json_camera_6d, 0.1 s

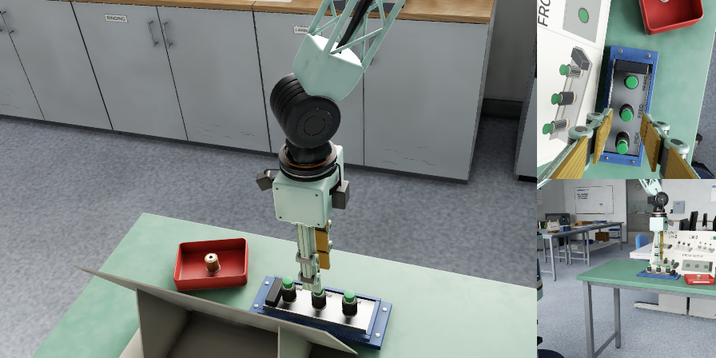R 86 162 1057, 10 77 63, 35 -62 70, 45. Camera 921, -11 -77 -63
{"arm": {"position": [0.086, 0.162, 1.057], "rotation": [-0.930, -0.149, 0.335, 0.353, -0.616, 0.705], "gripper": 0.045}}

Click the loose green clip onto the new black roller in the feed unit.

{"arm": {"position": [0.081, 0.126, 1.028], "rotation": [-0.930, -0.145, 0.338, 0.352, -0.618, 0.703], "gripper": 0.045}}
